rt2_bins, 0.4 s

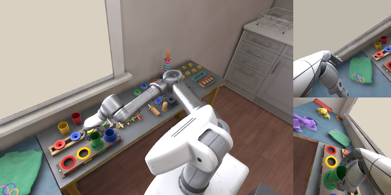R 559 12 110, 0 0 -100, 59 81 0, 43, tips 13 19 134, 26 78 135, 6 79 135, -11 46 60. L 548 423 338, 0 0 -100, -100 0 0, 104, tips 9 10 133, 25 -112 135, 7 -113 135, -11 -113 131. Base. Camera 21 223 895, 49 -53 -69, -71 -70 3

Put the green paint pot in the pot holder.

0 128 129 115 127 127 128 185 128 127 128 128 128 128 128 128 128 128 128 128 128 128 128 128 128 128 0 128 128 128 128 128 128 128 128 128 128 128 128 128 128 128
